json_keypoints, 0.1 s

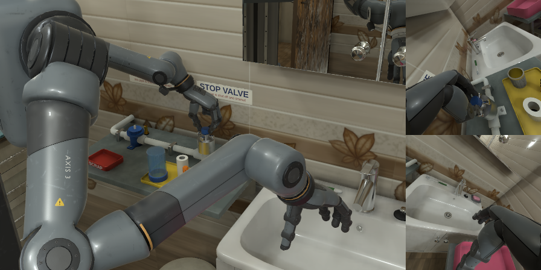R 390 -424 216, 0 1 -100, 100 0 0, 96, tips 17 -13 122, 29 106 123, 6 107 125, -18 107 121. L 569 185 126, 0 1 -100, -70 71 0, 15, tips 16 -30 123, 25 -64 125, 6 -60 123, -13 -40 61. Base. Camera -158 -917 819, 48 74 -48, 82 -57 -5
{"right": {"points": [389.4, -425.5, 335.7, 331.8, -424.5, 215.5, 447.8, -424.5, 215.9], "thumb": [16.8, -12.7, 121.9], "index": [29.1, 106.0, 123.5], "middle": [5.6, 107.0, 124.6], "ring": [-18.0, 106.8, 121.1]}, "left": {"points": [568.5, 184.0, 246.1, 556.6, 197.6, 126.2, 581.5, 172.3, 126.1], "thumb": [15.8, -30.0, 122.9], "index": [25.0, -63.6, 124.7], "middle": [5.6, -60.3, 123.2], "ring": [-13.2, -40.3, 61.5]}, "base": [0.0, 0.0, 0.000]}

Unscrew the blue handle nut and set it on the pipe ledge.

{"right": {"points": [388.9, -425.7, 335.5, 331.4, -424.7, 215.3, 447.4, -424.7, 215.8]}, "left": {"points": [568.1, 181.8, 247.0, 559.2, 187.3, 127.0, 577.4, 178.6, 127.0], "thumb": [19.8, -52.0, 115.9], "index": [24.0, -49.6, 120.7], "middle": [5.6, -52.3, 120.2], "ring": [-13.2, -40.3, 59.3]}}
